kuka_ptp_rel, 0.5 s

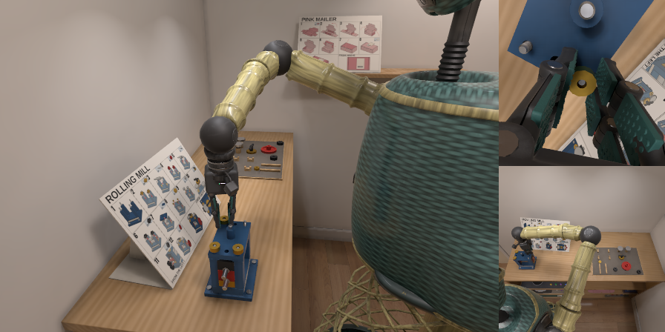R joints 110 -2 80 109 106 74 -24, 457 289 168, 0 0 -100, 76 65 0, 21. Torso joints 655. Base. Camera 43 771 624, 51 -74 -44, -83 -56 -1

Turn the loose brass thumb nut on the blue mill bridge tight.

PTP_REL {A1 5.40, A2 -1.26, A3 -4.20, A4 -0.17, A5 4.56, A6 -5.75, A7 54.40}
GRIP(12.2)
